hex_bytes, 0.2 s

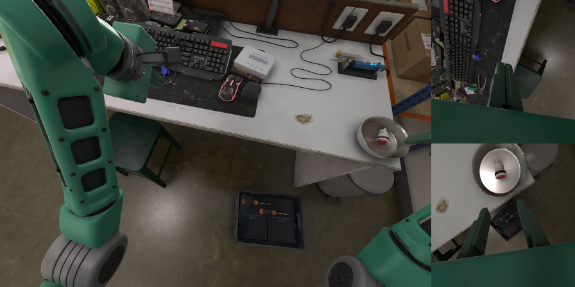R 499 388 144, 20 94 29, 82 -1 -57, 46. L -127 321 274, 14 89 43, -22 45 -87, 0. Base. Camera 548, 0 93 36, 100 0 0

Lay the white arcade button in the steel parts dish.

7FA7FB7F18008008008F4800800800800800800FFF800800800
